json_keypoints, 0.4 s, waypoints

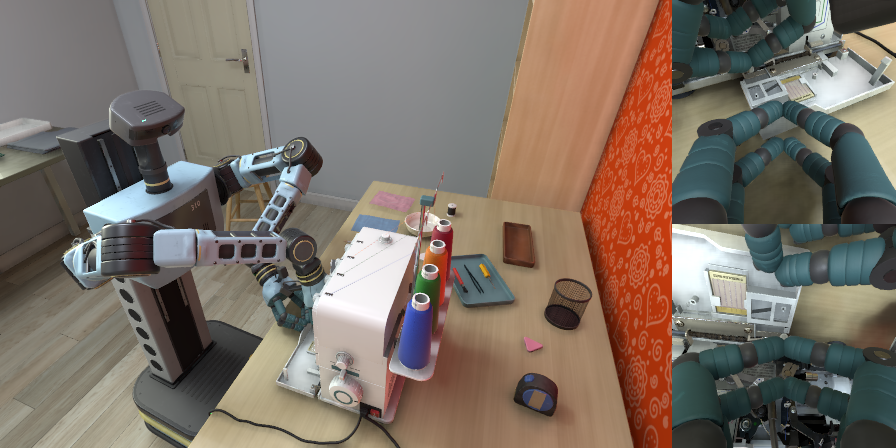R 578 -36 58, 33 9 -94, -25 97 0, 0, tips 19 -6 109, 19 6 109, -19 5 108, -19 -5 108. L 499 -53 31, 83 -31 -47, -35 -94 0, 0, tips 19 5 130, 19 -8 130, -19 -7 130, -19 6 130. Base. Camera 878 -596 743, -39 74 -55, 90 45 -3
{"right": {"points": [538.1, -46.5, 170.9, 580.4, -45.9, 58.1, 575.4, -26.6, 58.1], "thumb": [18.6, -5.7, 108.7], "index": [18.6, 6.4, 108.9], "middle": [-18.6, 5.1, 108.1], "ring": [-18.6, -5.1, 108.1]}, "left": {"points": [399.4, -15.8, 87.6, 495.2, -62.0, 31.3, 502.2, -43.3, 31.3], "thumb": [18.6, 5.2, 130.2], "index": [18.6, -7.9, 130.4], "middle": [-18.6, -6.8, 130.2], "ring": [-18.6, 6.3, 130.2]}, "base": [0.0, 0.0, 0.000]}

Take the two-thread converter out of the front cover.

{"right": {"points": [538.3, -46.4, 173.8, 580.5, -45.9, 61.0, 575.5, -26.6, 61.0], "thumb": [18.6, 4.3, 100.7], "index": [18.6, -8.6, 94.9], "middle": [-18.6, -8.0, 96.1], "ring": [-18.6, 8.0, 96.1]}, "left": {"points": [399.2, -15.9, 87.8, 495.1, -62.0, 31.4, 502.1, -43.3, 31.4], "thumb": [18.6, 2.6, 129.2], "index": [18.6, -3.9, 129.4], "middle": [-18.6, -3.7, 128.8], "ring": [-18.6, 3.1, 128.8]}, "base": [-0.1, -0.1, 0.000]}
